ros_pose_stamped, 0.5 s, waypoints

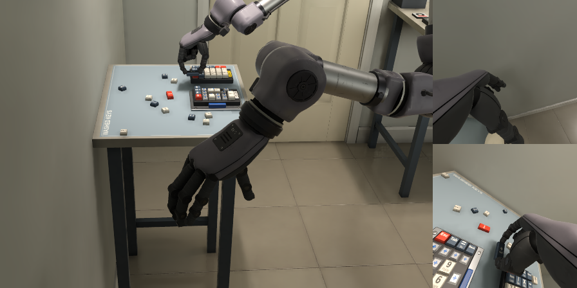R 248 -438 67, 0 -1 -100, 92 -40 0, 18, tips 14 24 124, 22 68 126, 5 45 63, -12 42 56, -28 40 51. L 487 386 215, 0 0 -100, -100 0 0, 96, tips 15 12 123, 26 -105 124, 5 -106 125, -16 -106 122, -40 -102 103. Base. Camera 724 992 700, -32 -80 -51, -94 35 4
right_pose: {position: {x: 0.2479, y: -0.4377, z: 0.0670}, orientation: {x: 0.835, y: 0.550, z: -0.001, w: 0.003}}
right_gripper: {position: 0.0176}
right_thumb: {thumb_x: 0.0144, thumb_y: 0.0237, thumb_z: 0.1242}
right_index: {index_x: 0.0223, index_y: 0.0677, index_z: 0.1256}
right_middle: {middle_x: 0.0050, middle_y: 0.0448, middle_z: 0.0634}
right_ring: {ring_x: -0.0117, ring_y: 0.0422, ring_z: 0.0564}
right_little: {little_x: -0.0276, little_y: 0.0395, little_z: 0.0507}
left_pose: {position: {x: 0.4869, y: 0.3863, z: 0.2145}, orientation: {x: 0.707, y: -0.707, z: 0.000, w: 0.000}}
left_gripper: {position: 0.0960}
left_thumb: {thumb_x: 0.0150, thumb_y: 0.0120, thumb_z: 0.1231}
left_index: {index_x: 0.0259, index_y: -0.1054, index_z: 0.1244}
left_middle: {middle_x: 0.0050, middle_y: -0.1062, middle_z: 0.1253}
left_ring: {ring_x: -0.0161, ring_y: -0.1063, ring_z: 0.1217}
left_little: {little_x: -0.0397, little_y: -0.1020, little_z: 0.1032}
base: {forward: 0.0000, left: 0.0000, turn_left: 0.000}

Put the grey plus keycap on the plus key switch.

right_pose: {position: {x: 0.2044, y: -0.3696, z: 0.0593}, orientation: {x: 0.845, y: 0.534, z: 0.002, w: 0.000}}
right_gripper: {position: 0.0021}
right_thumb: {thumb_x: 0.0160, thumb_y: 0.0340, thumb_z: 0.1218}
right_index: {index_x: 0.0215, index_y: 0.0575, index_z: 0.1222}
right_middle: {middle_x: 0.0050, middle_y: 0.0448, middle_z: 0.0633}
right_ring: {ring_x: -0.0116, ring_y: 0.0423, ring_z: 0.0564}
right_little: {little_x: -0.0274, little_y: 0.0396, little_z: 0.0507}
left_pose: {position: {x: 0.4870, y: 0.3862, z: 0.2145}, orientation: {x: 0.707, y: -0.707, z: 0.000, w: 0.000}}
base: {forward: -0.0001, left: -0.0001, turn_left: 0.000}
